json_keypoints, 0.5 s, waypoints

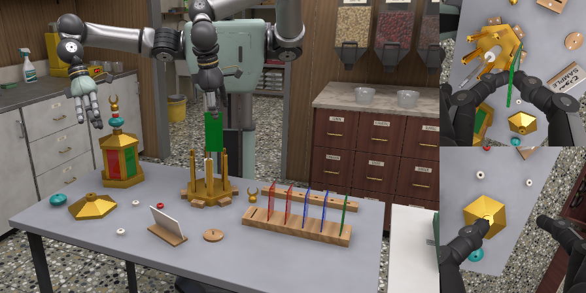R 521 -359 1135, 26 35 -90, 91 22 35, 53, tips 0 -36 145, 23 103 129, 0 35 147, -23 103 129. L 486 3 1161, -12 10 -99, 99 0 -12, 0, tips 0 7 144, 23 -78 145, 0 -8 146, -23 -80 144. Base. Camera 1613 140 1489, -93 -10 -36, -10 99 -2
{"right": {"points": [489.7, -401.3, 1243.1, 487.5, -367.5, 1122.4, 553.9, -351.2, 1147.7], "thumb": [0.0, -36.0, 144.8], "index": [23.0, 102.5, 129.3], "middle": [0.0, 34.6, 146.7], "ring": [-23.0, 102.6, 129.3]}, "left": {"points": [500.3, -9.3, 1279.8, 495.6, 3.0, 1160.1, 475.7, 3.1, 1162.5], "thumb": [0.0, 7.4, 143.8], "index": [23.0, -78.4, 145.0], "middle": [0.0, -7.7, 145.6], "ring": [-23.0, -80.3, 144.3]}, "base": [0.0, 0.0, 0.000]}

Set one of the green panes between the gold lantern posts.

{"right": {"points": [489.5, -401.6, 1243.0, 487.2, -367.8, 1122.2, 553.9, -351.5, 1147.7], "thumb": [0.0, -36.4, 144.8], "index": [23.0, 102.3, 129.4], "middle": [0.0, 34.2, 146.7], "ring": [-23.0, 102.3, 129.4]}, "left": {"points": [466.4, -67.2, 1254.9, 465.8, -54.1, 1135.2, 446.8, -47.5, 1137.7], "thumb": [0.0, -11.9, 132.2], "index": [23.0, -78.6, 145.0], "middle": [0.0, 22.9, 125.7], "ring": [-23.0, -78.4, 144.3]}, "base": [-0.1, 0.0, 0.000]}
